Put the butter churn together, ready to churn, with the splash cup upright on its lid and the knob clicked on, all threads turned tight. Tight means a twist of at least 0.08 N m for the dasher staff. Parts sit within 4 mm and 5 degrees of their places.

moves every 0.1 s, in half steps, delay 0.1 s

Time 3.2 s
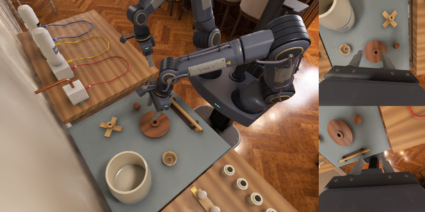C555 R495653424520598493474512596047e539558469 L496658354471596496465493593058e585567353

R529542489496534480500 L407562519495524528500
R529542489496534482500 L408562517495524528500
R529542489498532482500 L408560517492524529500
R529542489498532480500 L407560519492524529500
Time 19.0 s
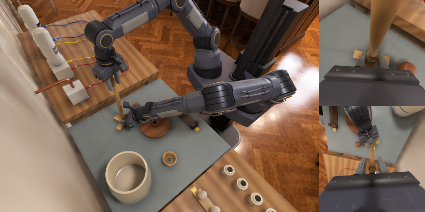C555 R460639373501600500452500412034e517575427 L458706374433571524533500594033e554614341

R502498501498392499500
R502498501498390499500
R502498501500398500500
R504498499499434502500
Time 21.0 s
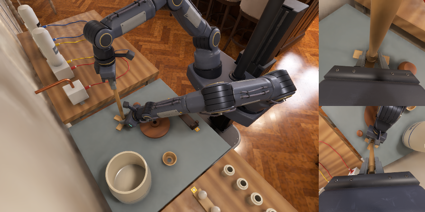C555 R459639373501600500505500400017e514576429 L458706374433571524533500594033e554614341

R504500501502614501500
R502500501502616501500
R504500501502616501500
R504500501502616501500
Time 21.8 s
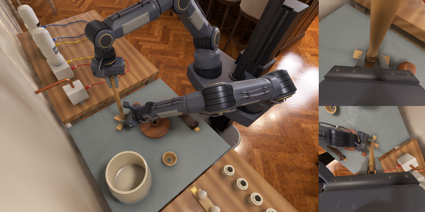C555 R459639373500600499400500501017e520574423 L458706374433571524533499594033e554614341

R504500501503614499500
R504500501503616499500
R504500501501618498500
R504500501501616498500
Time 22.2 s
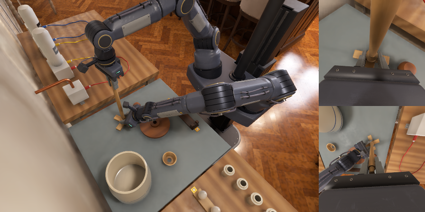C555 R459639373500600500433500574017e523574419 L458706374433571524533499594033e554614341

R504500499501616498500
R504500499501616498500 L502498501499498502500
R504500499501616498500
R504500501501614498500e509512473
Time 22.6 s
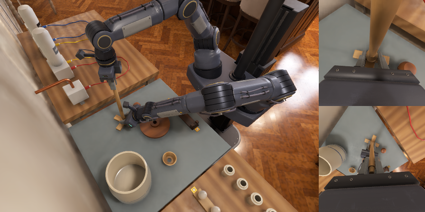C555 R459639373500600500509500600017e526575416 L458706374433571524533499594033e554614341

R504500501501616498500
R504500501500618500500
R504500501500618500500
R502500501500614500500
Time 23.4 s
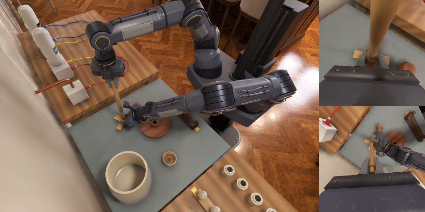C555 R459640373500600500599500485017e530578407 L458706374433570523532499595033e554613342

R504500501502608501500
R502500501501570498500
hold
hold
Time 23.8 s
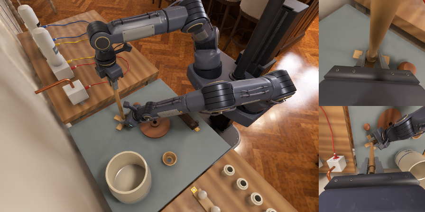C555 R459640373500600500565500424017e532580403 L458706374433570523533499595033e554613342

hold
hold
R504500501500500500513
hold
hold
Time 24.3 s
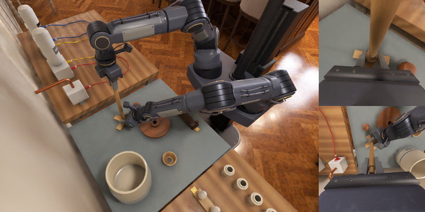C555 R459640373500600500563500423017e532580403 L458706374433570523532500595033e553613342

hold
hold
hold
R502498501500492500500
R502498501500454500500
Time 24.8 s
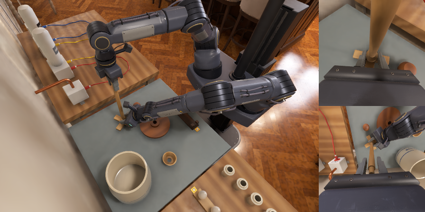C555 R459640373500600500563500423030e532580403 L458706374433570523532500595033e553613342

R502498501500412500500
R504498501500390500500
R502498501500386500500
R502498501500386500500
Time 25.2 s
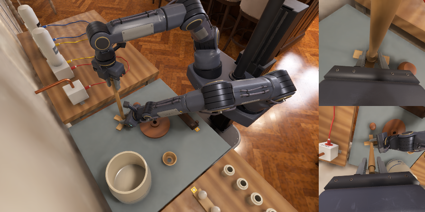C555 R459640373500600500593500464030e531579406 L458706374433570523532500595033e553613342

R502498501500384500500e489496513
R504498501500384500500
R504498499498384499500
R502498501498384499500
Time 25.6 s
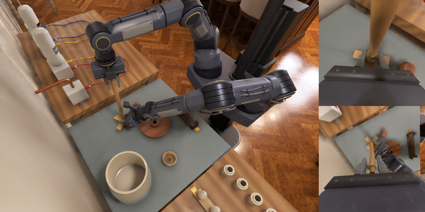C555 R459640373500600501590500543030e529577410 L458706374433570523532500595033e553613342

R502498501500386500500
R504498501500386500500
R504498501500384500500
R504500501500384500500
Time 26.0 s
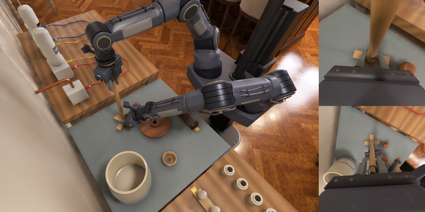C555 R459640373500600500530500595030e526575415 L458706374433570523532500595033e553613342

R502498501500386500500e486502510
R502498501500384500500
R503498499500384500500
R504498501498386499500
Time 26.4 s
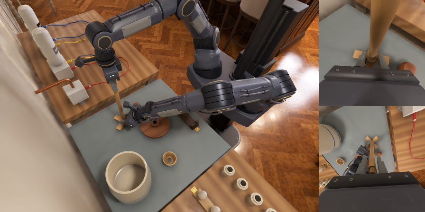C555 R459640373500600500450500587030e524575418 L458706374433570523532500595033e553613342

R504498501498384499500
R502498501500384500500
R503500499500386500500
R502498501500386500500
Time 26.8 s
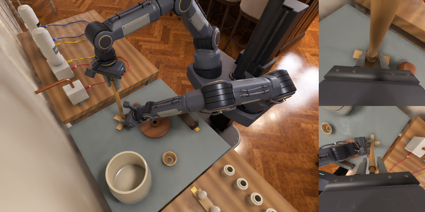C555 R459640373500600500403500522030e521574422 L458706374433570523532500595033e553613342

R504498501500386500500
R504498501500386500500e489506507
R504498501500386500500
R503498499498386499500
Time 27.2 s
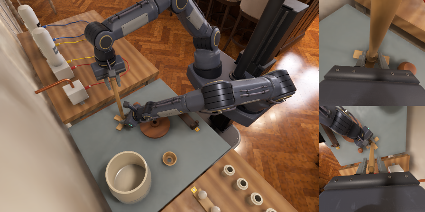C555 R459640373500600500417501444030e518575425 L458706374433570523532500595033e553613342

R503498499498382499500
R502500501500384500500
R504498501500386500500
R504498501498386499500
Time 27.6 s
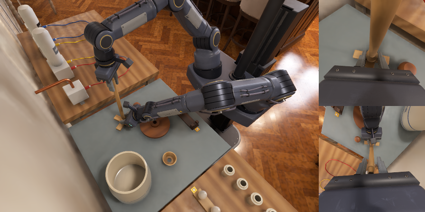C555 R459640373500600500485500401030e515576428 L458706374433570523532500595033e553613342

R502498501498394499500
R503498499500428500500
hold
hold
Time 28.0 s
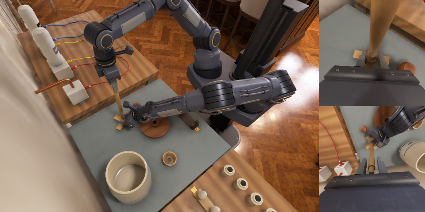C555 R459640373501600500552500414030e513577431 L458706374433570523533500595033e553613342

hold
R504498501500500500470
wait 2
R502500501
hold
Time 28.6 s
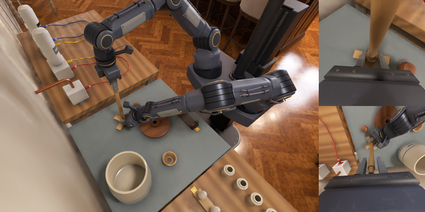C555 R459640373501600501554500416023e513577431 L458706374433570523532500595033e553613342

hold
R503498499499508502500
R503500499499546502500
R503500499499588502500
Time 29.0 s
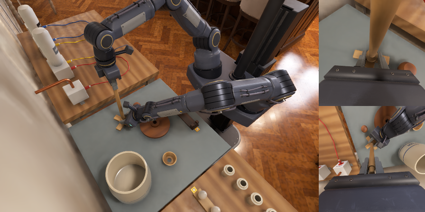C555 R459640373500600500549500413017e513577431 L458706374433570523532500595033e553613342

R503500499500608500500e515494482
R502500501500616500500
R504500499502614501500
R504500501502614501500
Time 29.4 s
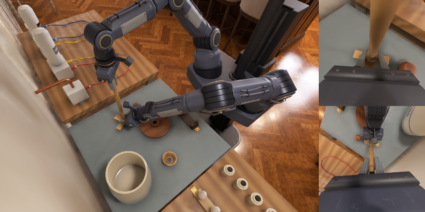C555 R459640373501600500474500403017e515576428 L458706374433570523532500595033e553613342

R504500501502614501500
R502500501502616501500
R502500501502616501500
R502500501502616501500
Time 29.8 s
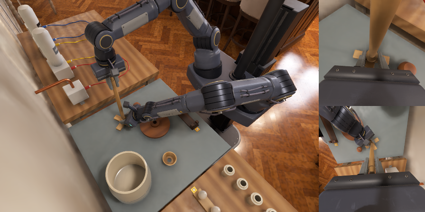C555 R459640373500600499412500452017e518575426 L458706374433570523533500595033e553613342

R504500501503616499500
R504500501503616499500
R504500501503614499500e514508471
R504500501503616499500
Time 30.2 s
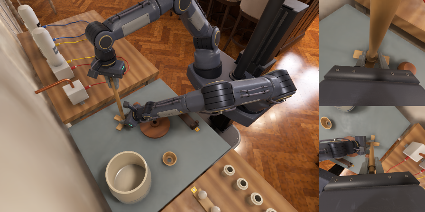C555 R459640373500600499405500532017e521574423 L458706374433570523533500595033e553613342

R504500499503616499500
R504500499503616499500
R504500501501614498500
R504500501501614498500
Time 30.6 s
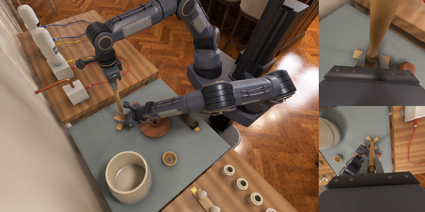C555 R459640373499600500459500591017e524574418 L458706374433570523533499595033e554613342

R504500501501616498500
R504500499501616498500
R502500501501616498500
R503500499501618498500
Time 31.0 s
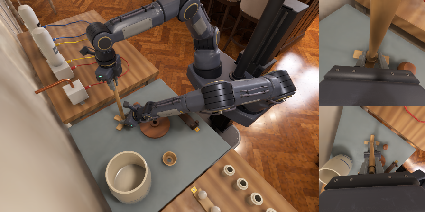C555 R459640373500600500539500592017e526575415 L458706374433570523533500595033e554613342

R504500501500616500500e510512472
R504500501500614500500
R504500501500616500500
R502500501500616500500
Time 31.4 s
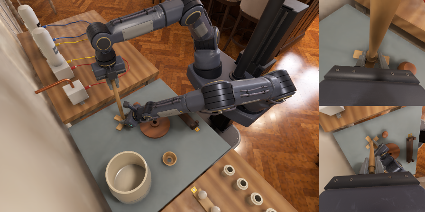C555 R459641373500600500594500535017e529577410 L458706374433570523533500595033e553613342

R502500501500618500500
R502500501501616498500
R504500499500614500500
R504500499502606501500
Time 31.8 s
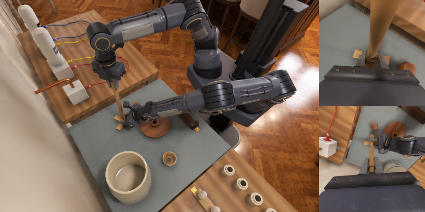C555 R459641373500600500589500455017e531579406 L458706374433571523532500595033e553613342

R504500499500572500500e503514480
hold
hold
hold
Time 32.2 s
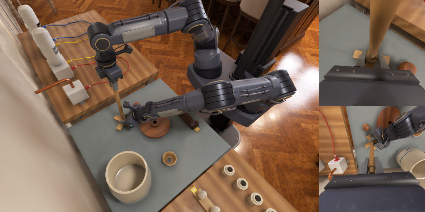C555 R459641373500600500563500423017e533580403 L458706374433570523532500595033e553613342

R502500501501500498513
hold
hold
R504500501
hold
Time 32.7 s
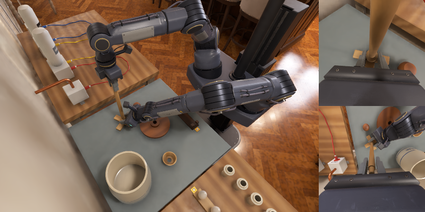C555 R459641373500600500563500423030e532581403 L458706374433570523532500595033e553613342

hold
R504498501500476500500
R504498501500432500500
R501498503500398500500
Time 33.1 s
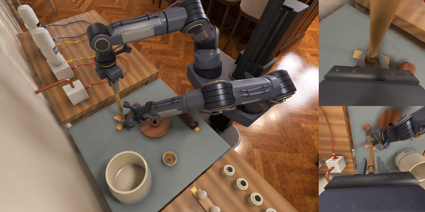C555 R460641373501600500572500430030e532581403 L458706374433570523532500595033e553613342

R501498503498386499500
R502498501498386499500
R504498501499384502500
R502498501499384502500e491494514
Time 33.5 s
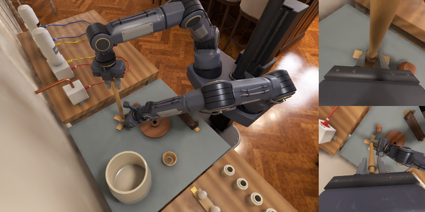C555 R459641373501600500600499504030e530578408 L458706374433570523532500595033e553613342

R502498501500386500500
R503498499500386500500
R504498501498386499500
R504498501500384500500
